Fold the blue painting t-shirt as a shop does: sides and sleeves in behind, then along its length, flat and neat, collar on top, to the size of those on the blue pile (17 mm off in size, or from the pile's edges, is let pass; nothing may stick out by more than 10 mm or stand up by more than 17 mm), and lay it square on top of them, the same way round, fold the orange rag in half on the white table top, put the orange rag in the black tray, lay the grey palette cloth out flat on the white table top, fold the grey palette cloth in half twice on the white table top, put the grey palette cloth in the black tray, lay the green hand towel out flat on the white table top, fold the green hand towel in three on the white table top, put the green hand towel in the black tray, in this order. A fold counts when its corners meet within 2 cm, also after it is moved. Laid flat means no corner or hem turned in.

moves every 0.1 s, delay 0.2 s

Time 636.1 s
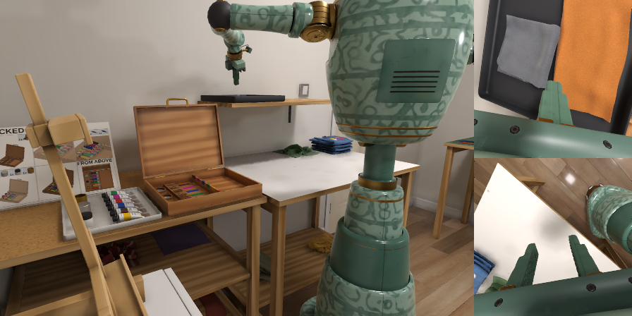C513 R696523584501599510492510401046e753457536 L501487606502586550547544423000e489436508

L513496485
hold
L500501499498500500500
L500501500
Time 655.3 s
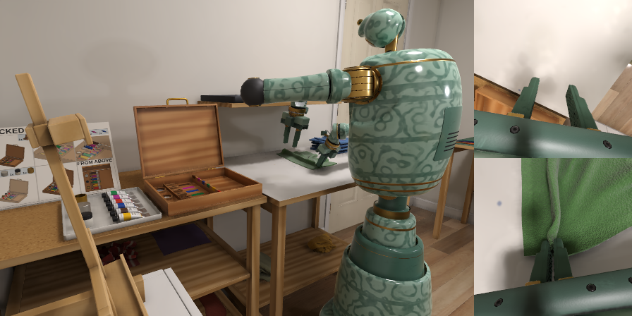C513 R606590606473586543585500553005e680537623 L557552552487598516564521426040e516497490

R505499484
hold
R500500499
hold
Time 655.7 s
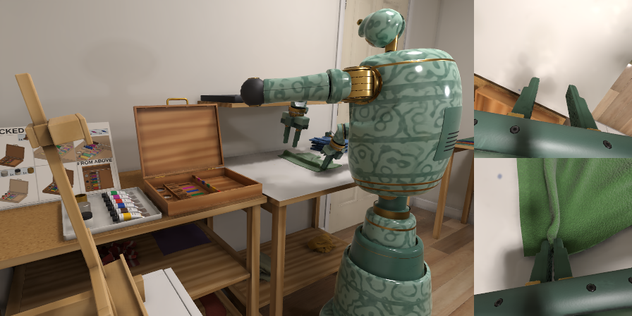C513 R609590596475588540585500553005e679541621 L557552552487598516564521426040e516497490

hold
R501499500500500499540
hold
R500500500
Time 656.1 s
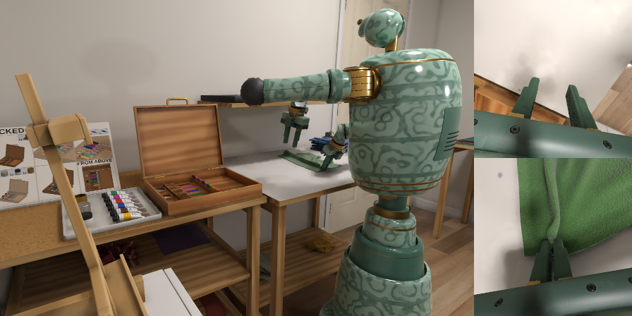C513 R609590596475588540585500553005e679541620 L557552552487598516564521426040e516497490

hold
hold
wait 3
R503489495 L502505506
R506478490 L504511512
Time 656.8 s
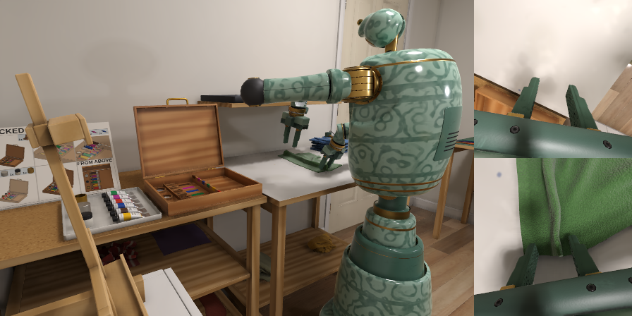C513 R609590596475588540585500553045e679541620 L557552552487598516564521426040e516497490

R507474488e493497502 L504514514
R506476489500502501500 L504513514
R501484497498507502500 L503511511499500499500
R497493505495513503500 L503509509
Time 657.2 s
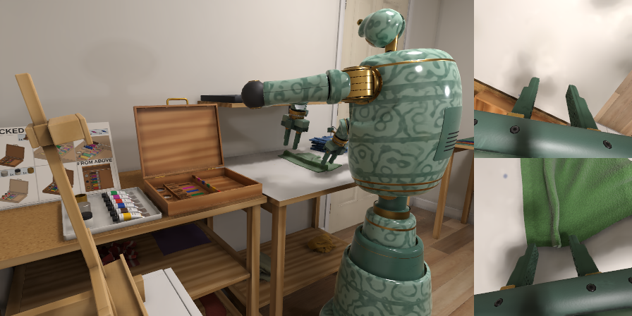C513 R612583593475588540585500553045e677541621 L558556556486598515564520426040e517500495

R495499510494516503500 L503507508
R495499511494516503500 L502507508
R495498510494516504500 L502507507
R495498509494516504500 L502507507
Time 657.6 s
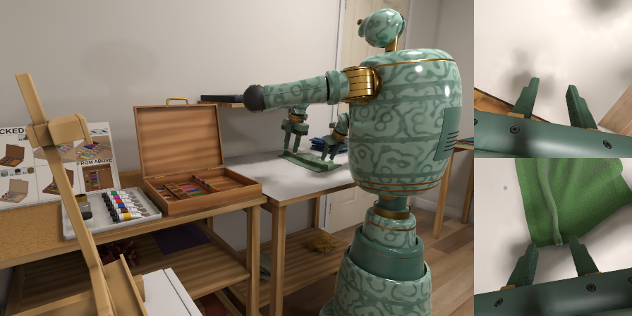C513 R611578594478590538592506539045e676540621 L560560560487598514564519426040e518503499

R494499510495516504500 L503507508
R494499510494516504500 L502507508
R494498510494516504500 L502507508
R494498510494517504500 L503507508
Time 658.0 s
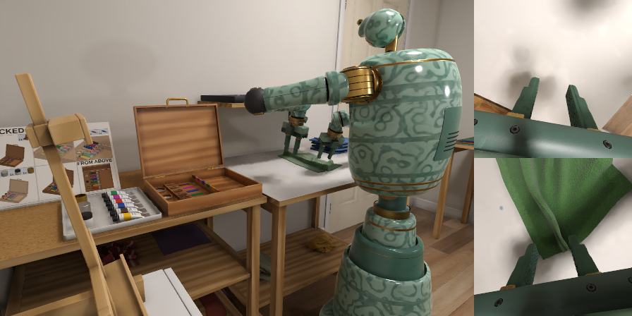C513 R608578598482592535598513515045e675539622 L560563564487598514564519426040e519505502

R494498509494516504500 L503507507
R494498510495516504500 L502506507500501500500
R494498510495516504500 L502506508
R494499509494516503500 L502507508
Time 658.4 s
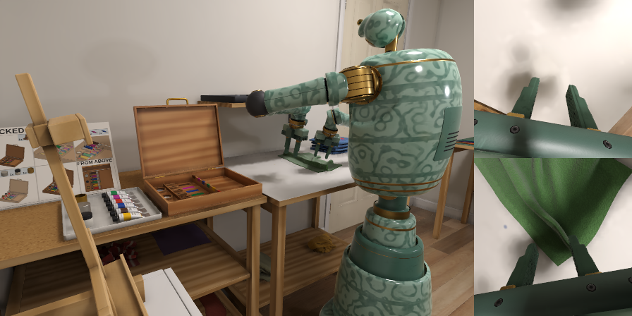C513 R606578602485594531598519489045e675537623 L561567567487598514564519426040e521507505

R494498509494516503500 L503507507500500499500
R494498509494516504500e500501499 L503507508
R494498510494516504500 L502507508
R495499509494516504500 L502507508
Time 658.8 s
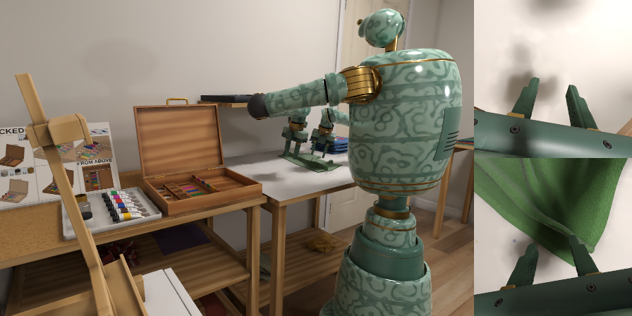C513 R603577607488596526591521465045e674536623 L562570571488598514564518425040e522510508

R494498509495516504500 L502507507
R494498509495516504500 L502507507499500500500
R494498510494516504500 L503507508
R494498509495515504500 L503506507
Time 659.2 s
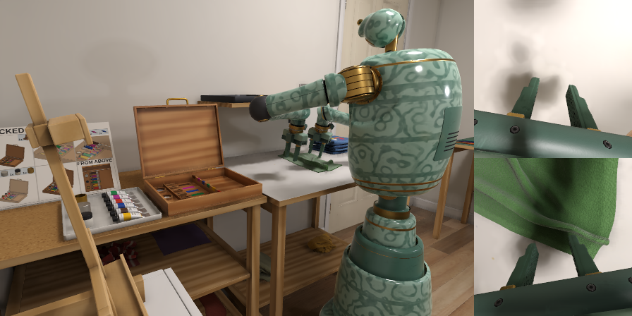C513 R600576611488597520578522442045e674536623 L563573574489598514564518425040e524512511

R496499506497510502500 L501504504
R498499501499503501500
hold
L501499500
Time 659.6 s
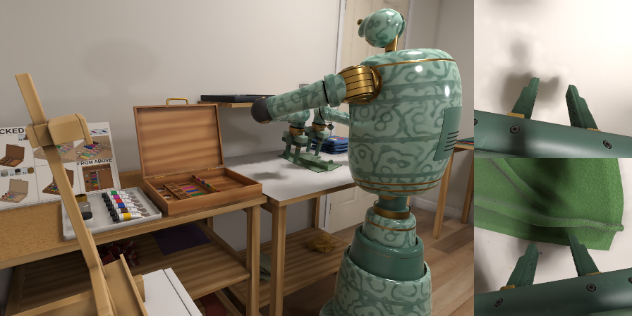C513 R598576614487598516564521426045e674536624 L564576577489599513564517425040e526514513

hold
hold
B498498498
B493491491
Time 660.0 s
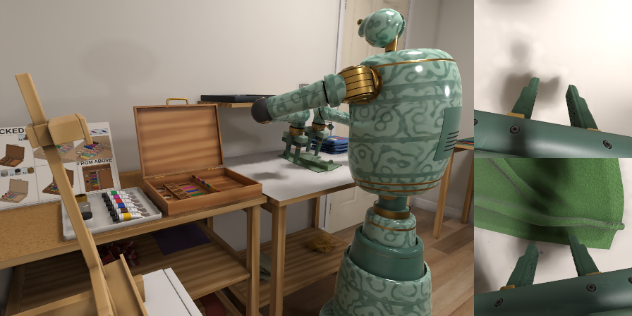C513 R597576614486598516563521426045e674536624 L564576577489599513564517425040e526514514

R502499500 B486481481
B480473472
B476468467
B475467467
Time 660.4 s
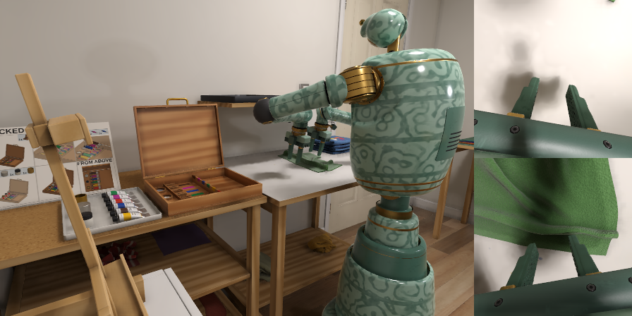C513 R604576616487598516562521424045e682536623 L569576580490599513562517423040e531514517

B477470470
B481476476
B488485484
hold
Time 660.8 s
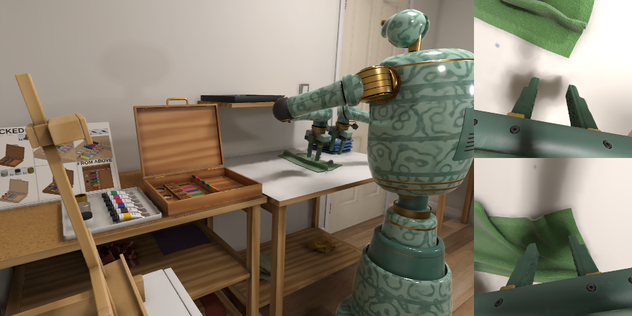C513 R633576620488598517554521419045e710536621 L595576588490599514554517418040e549514529

hold
hold
hold
hold
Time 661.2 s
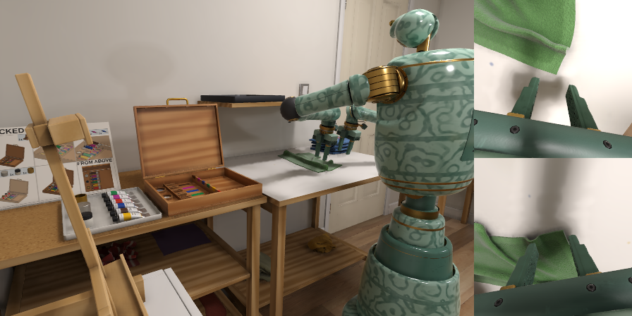C513 R641576621489598518552521417045e718536619 L601576589491598514552517416040e554514532

hold
hold
R496510499497498498495 L500509503498502499500
R493520498495496496500 L501519506496504497500
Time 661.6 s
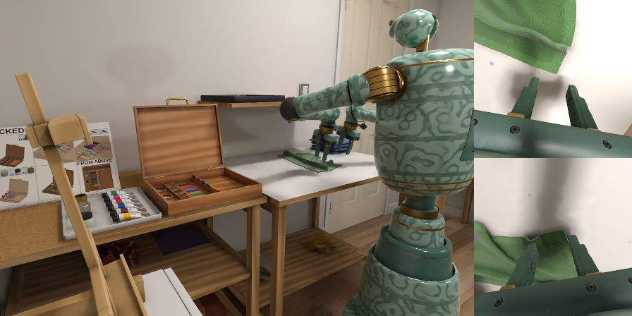C513 R641576621489598518552521417045e717536619 L601576589491598515552517416040e554514532

R491524498494495496500 L500524507495505497500
R491523499494496496500 L500523507495505497500
R491523498493496496500 L501523507495504497500
R492522498494496496500 L501521506495504497500
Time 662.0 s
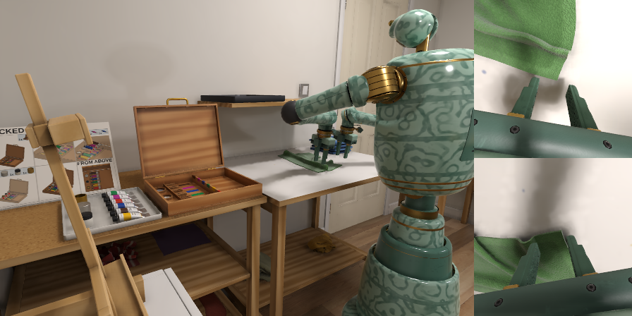C513 R638583621493599511556513419040e714538617 L601582592494599510548511413040e556518533

R495516499496497498500 L501516504
R498510499 L500510501
R500506499 L500506499500500500500
R501505499501500500500 L500506499
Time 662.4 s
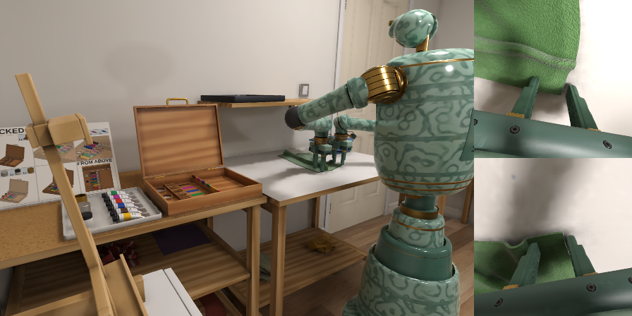C513 R635592620498600502561503421040e708540615 L602591594499600503544503410040e560523535

R501503500
hold
hold
R500502500501500501497 L500503499502500501497
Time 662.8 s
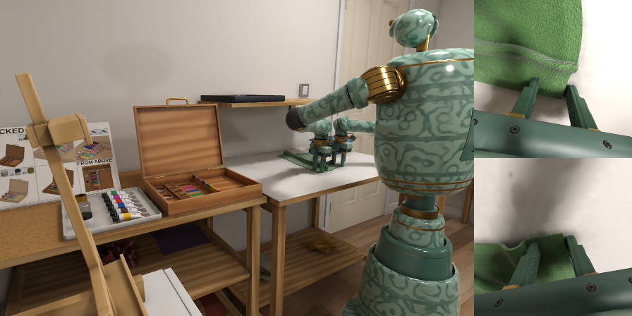C513 R634594620498600503562504421040e708541614 L601593594499600503544504410040e561524535

R500502500503500502500 L500503499503500502500
R500502500502500502497 L500502500502500501497
R499502502 L500503501
R499502503500500500497 L499503503500500500497
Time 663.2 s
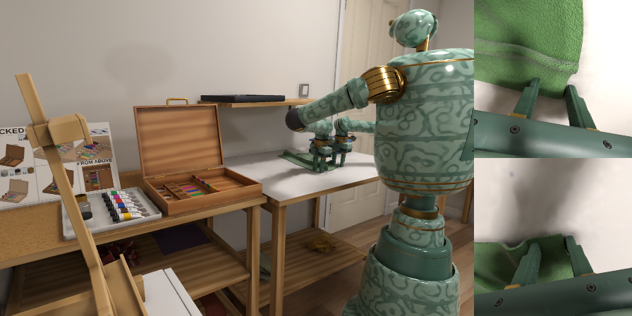C513 R634594620496600506561507421037e709542614 L601593595497600507544507410038e561524534

R498502504 L498503504
R498502504500501500497 L498502505500500500497
R497502505 L497502505
R497502505501500500497 L497502505500500500497
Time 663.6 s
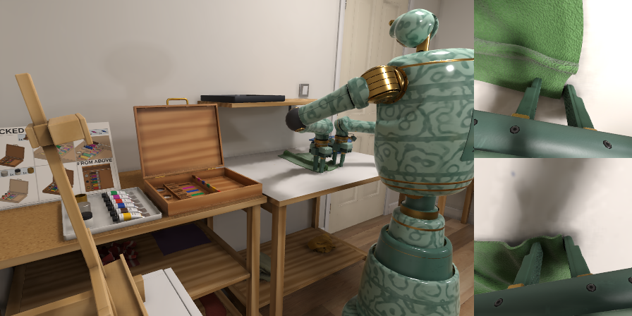C513 R634594621495600506562508422033e709542613 L601593595497600507543507410033e561524535

R497502505 L497502505
R497502504500500500497 L498502505500500501497
R497502505 L497502505
R498502503500501500497 L498502503501499500497
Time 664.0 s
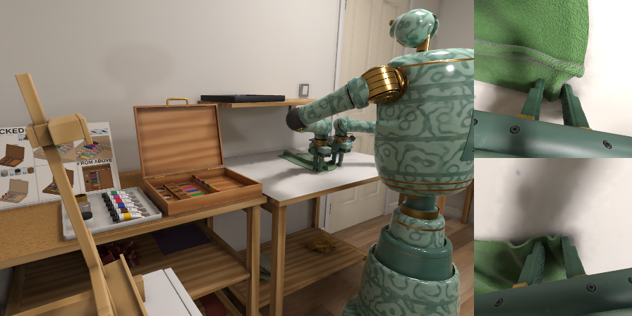C513 R633594622495600506562508422026e708542614 L601593596497600507543507410026e561524535

hold
R500502501500500500497 L499502500500500500497
hold
R501502500500500500497 L500503499499500500497
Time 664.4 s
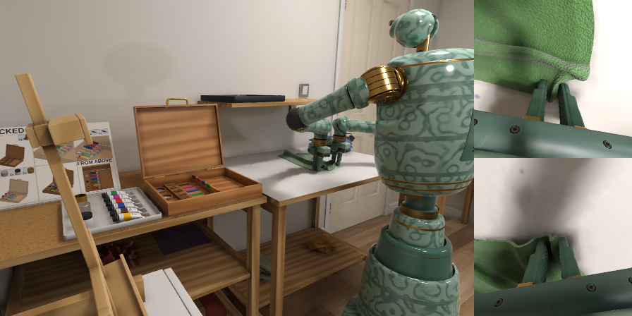C513 R632594623495600506561508421018e707541614 L600593597497600507544508410018e561524536

hold
R501502500500500499497 L500503499500500500497
hold
L500503498499500500497
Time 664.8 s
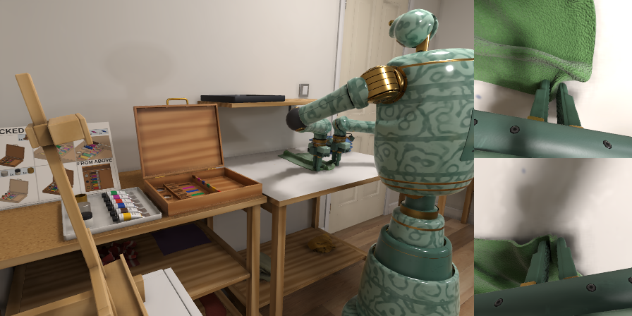C513 R632594623495600506561508421013e707541614 L600593598497600507544508410012e561524536

hold
R501502500500500500497
R501502500500500500507
R501502499499500499507
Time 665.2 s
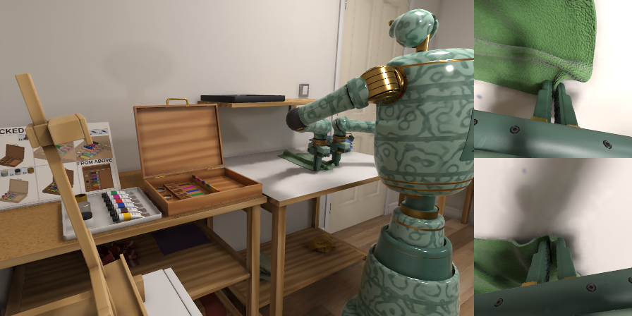C513 R632594623495600507561508421011e707541614 L600593598496600508543508410007e561524536

hold
hold
hold
hold
